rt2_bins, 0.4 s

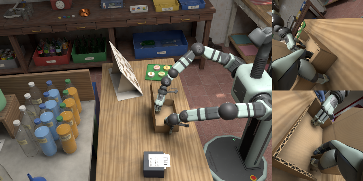R 619 -78 836, 12 -6 -99, 48 88 0, 13, tips 13 27 104, 18 53 105, 4 53 105, -11 54 102. L 584 102 837, 11 5 -99, 3 100 6, 57, tips 12 -5 105, 17 -73 105, 3 -76 105, -11 -71 102. Base. Camera 831 1120 2069, -4 -75 -65, -99 9 -5

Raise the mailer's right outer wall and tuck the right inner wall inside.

0 128 128 128 128 128 128 217 128 129 128 128 128 128 128 128 128 128 128 128 128 128 126 128 128 128 80 128 131 128 128 127 128 128 128 128 128 128 128 128 128 128
